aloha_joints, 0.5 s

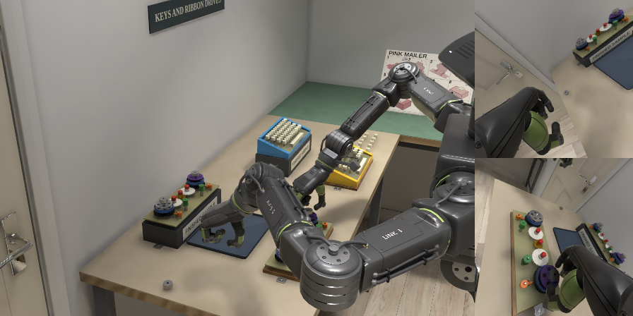R joints 108 52 -133 117 71 -25 24, 436 -158 889, -1 0 -100, 64 77 -1, 22, tips 17 21 107, 17 73 108, 6 44 74, -10 40 66, -22 39 60. L joints 85 60 -81 112 60 -73 56, 517 255 1000, 0 -1 -100, -100 -2 0, 11, tips 17 -28 106, 18 -66 108, 6 -43 74, -10 -40 66, -21 -39 59. Torso joints 424. Base. Camera 66 1184 1687, 37 -83 -41, -91 -41 0
[1.479, 1.053, -1.407, 1.957, 1.041, -1.276, 0.974, 0.12, 0.017, -0.028, 0.106, 0.018, -0.066, 0.108, 0.006, -0.043, 0.074, -0.010, -0.040, 0.066, -0.021, -0.039, 0.059, 1.893, 0.903, -2.323, 2.041, 1.243, -0.429, 0.426, 0.23, 0.017, 0.021, 0.107, 0.017, 0.073, 0.108, 0.006, 0.044, 0.074, -0.010, 0.040, 0.066, -0.022, 0.039, 0.060, 0.424, 0.000, 0.000, 0.000]

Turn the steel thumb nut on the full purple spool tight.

[1.478, 1.054, -1.407, 1.958, 1.040, -1.275, 0.974, 0.12, 0.017, -0.027, 0.107, 0.018, -0.066, 0.108, 0.006, -0.044, 0.074, -0.010, -0.040, 0.066, -0.021, -0.039, 0.059, 1.747, 0.907, -2.124, 1.849, 2.012, -0.600, -0.729, 0.23, 0.017, 0.021, 0.107, 0.017, 0.072, 0.108, 0.006, 0.044, 0.074, -0.010, 0.040, 0.066, -0.021, 0.039, 0.060, 0.424, 0.000, 0.000, 0.000]
